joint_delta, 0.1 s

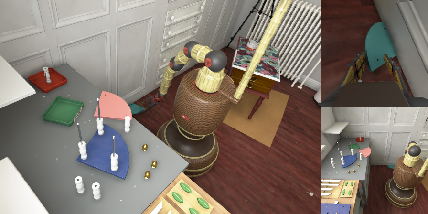R joints 107 103 33 34 -63 -32 -27, -5 -564 87, 34 -49 -80, -33 -86 39, 61. Torso joints 23. Base. Camera 1135 440 1628, -59 -41 -70, -67 73 14

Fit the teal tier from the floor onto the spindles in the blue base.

R515524458501427479532499 B500500500
